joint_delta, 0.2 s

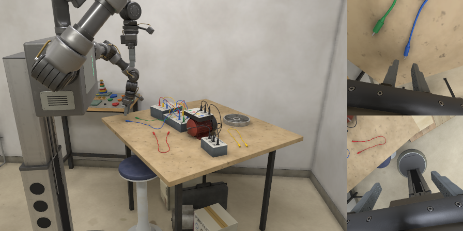R joints 139 -4 -87 109 -69 45 -147, 312 54 524, 0 0 -100, 0 -100 0, 110. L joints 73 84 -120 82 -57 -1 -109, 221 696 66, -23 8 -97, -33 -95 0, 28. Torso joints 847. Base. Camera 366 -1183 709, 10 94 -34, 99 -10 0

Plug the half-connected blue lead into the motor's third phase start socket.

R499500498498500500497500 L491466495478481498517500 B500500500
